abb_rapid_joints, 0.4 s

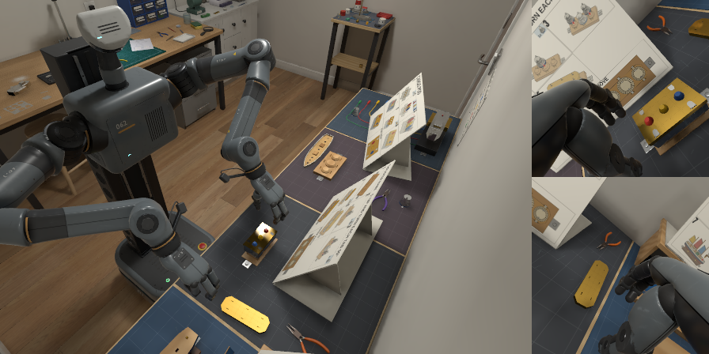R joints 58 84 -62 125 55 -62 64, 583 -232 925, 1 -1 -100, 100 3 1, 60, tips 17 9 124, 27 85 125, 6 85 125, -13 40 66. L joints 104 59 -109 120 56 -58 94, 579 69 905, -1 6 -100, -100 4 1, 60, tips 17 -9 124, 27 -85 125, 6 -85 125, -13 -40 67. Torso joints 568. Base. Camera 917 -446 1658, -40 59 -70, 81 59 3
T_ROB_R: MoveAbsJ [57.8,83.7,-61.9,125.0,54.9,-61.5,64.1], vmax, fine, tool0;
T_ROB_R: g_MoveTo 59.7;
T_ROB_R: Set_thumb [17.1,8.8,123.5];
T_ROB_R: Set_index [27.0,85.0,124.8];
T_ROB_R: Set_middle [5.6,84.9,124.5];
T_ROB_R: Set_ring [-13.1,39.9,66.2];
T_ROB_L: MoveAbsJ [104.0,59.1,-109.0,120.3,56.3,-58.4,93.5], vmax, fine, tool0;
T_ROB_L: g_MoveTo 59.6;
T_ROB_L: Set_thumb [17.0,-9.0,123.9];
T_ROB_L: Set_index [27.0,-85.0,124.7];
T_ROB_L: Set_middle [5.6,-85.2,124.6];
T_ROB_L: Set_ring [-13.1,-40.3,66.6];
Set_torso [568.1];
Set_base [0.0,0.0,0.0];

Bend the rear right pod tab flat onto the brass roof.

T_ROB_R: MoveAbsJ [57.7,83.8,-61.9,125.0,54.9,-61.4,64.1], vmax, fine, tool0;
T_ROB_R: g_MoveTo 59.5;
T_ROB_R: Set_thumb [17.2,8.5,123.5];
T_ROB_R: Set_index [26.5,85.2,124.8];
T_ROB_R: Set_middle [5.6,84.6,124.6];
T_ROB_R: Set_ring [-13.3,40.0,65.9];
T_ROB_L: MoveAbsJ [102.2,51.8,-109.4,117.3,54.4,-62.5,100.5], vmax, fine, tool0;
T_ROB_L: g_MoveTo 59.8;
T_ROB_L: Set_thumb [17.0,-9.7,123.9];
T_ROB_L: Set_index [26.8,-85.3,124.6];
T_ROB_L: Set_middle [5.6,-85.2,124.7];
T_ROB_L: Set_ring [-13.3,-41.0,66.4];
